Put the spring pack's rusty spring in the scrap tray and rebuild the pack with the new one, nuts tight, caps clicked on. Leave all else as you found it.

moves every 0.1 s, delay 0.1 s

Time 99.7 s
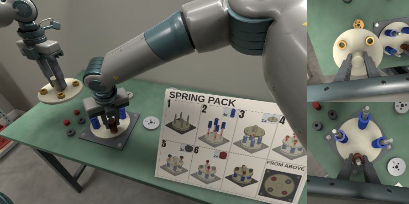C542 R457612343488597521587500549029e540509311 L404584369500600500596500472033e354524300 E517541

R501446499
R500436499e508475488
R501432499e507473486
R502430499e507473485
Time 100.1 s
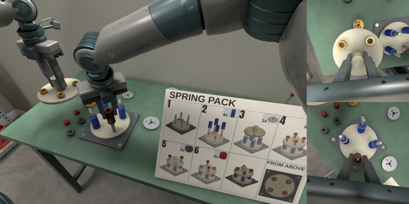C542 R457592343488597521587500549029e544500307 L404584369500600500596500472033e354524300 E517541

R506431500e509475486
R521443504501503500500e519479489
R537459510501507501500e529484492
R553483515500511501500e537491496
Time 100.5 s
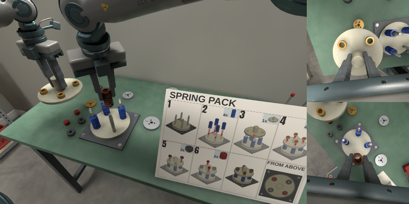C542 R461575344489597522588500548029e547493303 L404584369500600500596500472033e354524300 E517541

R561502517500513500500
R564514518500515500500
R564519518500516499500
R564519518500516500500
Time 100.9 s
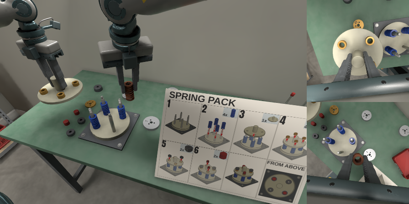C542 R482576352492597524595500532029e564490302 L404584369500600500596500472033e354524300 E517541

R565519518500516500500e537506500
R565519518500516500500e536506499
R565519518500516500500e533507498
R565519517500516499500
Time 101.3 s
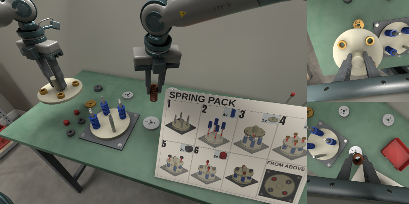C542 R503583359496597525599501514029e577492301 L404584369500600500596500472033e354524300 E517541

R565519518500516499500
R565519518500516500500
R565519518500516500500e530513499
R565519518501516500500e528513498
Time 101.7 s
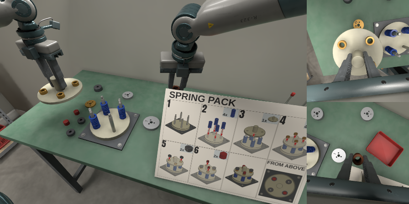C542 R524589365501597525600500495029e589496300 L404584369500600500596500472033e354524300 E517541

R564519518501516500500e526513498
R561519517501515499500
R557519516500514500500
R548522512500511500500
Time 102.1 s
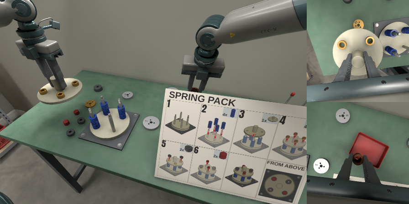C542 R544596372505597524598500478029e598500299 L404584369500600500596500472033e353524300 E517541

R537524509500507500500
R523524505
R511522502
R504514500
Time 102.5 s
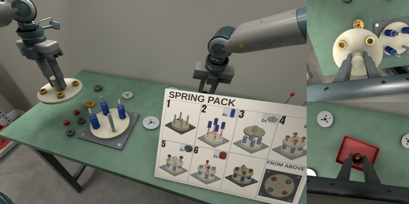C542 R553604375506597523596500472029e602504300 L404584368500600500596500472033e353524300 E517541

hold
hold
hold
R501505497e496503504
R501512497e496506505
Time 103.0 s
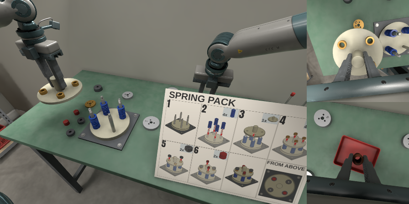C542 R554607375507597524596500472029e602506301 L404584368500600500596500472033e353524300 E517541

R501520497e496511508
R501523498
R501522498
R501519497e502518508
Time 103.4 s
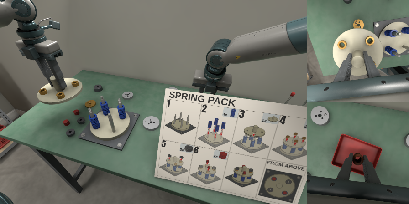C542 R554612375507597524596500472029e602508302 L404584368500600500596500472033e353524300 E517541

R501514497e504519507
R501509498e506518505
R501505499e503513504
Re501508503
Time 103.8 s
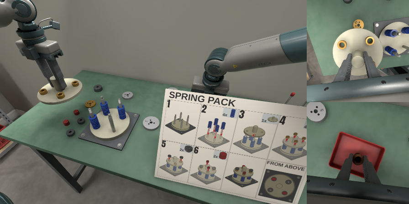C542 R554619374507597524596500472029e603514304 L404584368500600500596500472033e353524300 E517541

hold
hold
hold
R501500498501500500516
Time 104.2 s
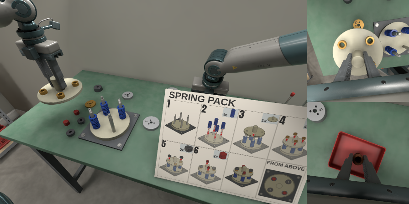C542 R554619375507597524596500472029e604515304 L404584369500600500596500472033e353524300 E517541

hold
hold
hold
R500492498
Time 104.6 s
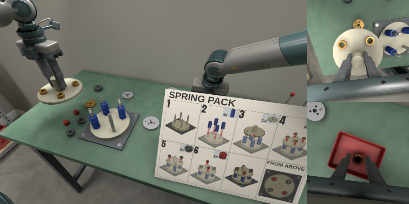C542 R554619375507597524596500472045e604515304 L404584369500600500596500472033e353524300 E517541

R500482499
R500467499
R501452499
R504440498
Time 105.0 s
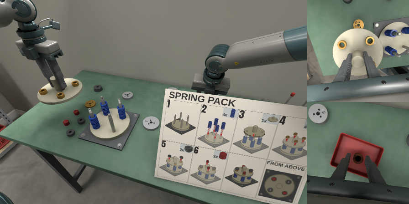C542 R554611375507597524596500472045e604511302 L404584368500600500596500472033e353524300 E517541

R507433497e502471483
R517433497e507473480
R530438497e514477477
R545448496500501500500e522485476
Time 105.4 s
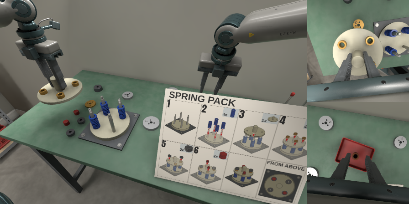C542 R557592375507597525596500472045e606503297 L404584368500600500596500472033e353524300 E517541

R557459496501502500500e528491474
R565470496502504499500e531496474
R569479497504505498500e531499474
R571486497504506497503e531503475
